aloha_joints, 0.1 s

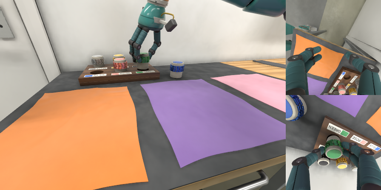R joints 84 50 -39 98 -113 93 118, 590 -130 874, 26 17 -95, -48 88 2, 41, tips 0 -29 145, 12 28 147, -12 29 147. L joints 103 77 -61 121 -79 95 88, 431 208 931, 0 0 -100, 94 33 0, 61, tips 0 40 145, 12 -39 147, -12 -38 147. Torso joints 392. Base. Head -14 29. Camera 185 -23 944, 85 -22 -48, -25 -97 0
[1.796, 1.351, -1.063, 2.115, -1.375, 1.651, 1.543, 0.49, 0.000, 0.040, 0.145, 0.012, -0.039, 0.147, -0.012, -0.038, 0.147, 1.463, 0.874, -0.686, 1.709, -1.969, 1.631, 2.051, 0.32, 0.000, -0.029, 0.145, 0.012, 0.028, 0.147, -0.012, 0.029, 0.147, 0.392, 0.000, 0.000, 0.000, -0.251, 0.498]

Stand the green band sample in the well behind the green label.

[1.796, 1.351, -1.063, 2.115, -1.375, 1.651, 1.543, 0.49, 0.000, 0.041, 0.145, 0.012, -0.039, 0.147, -0.012, -0.039, 0.147, 1.459, 0.874, -0.688, 1.709, -1.971, 1.628, 2.050, 0.21, 0.000, -0.016, 0.142, 0.012, 0.019, 0.144, -0.012, 0.019, 0.144, 0.392, 0.000, 0.000, 0.000, -0.253, 0.498]
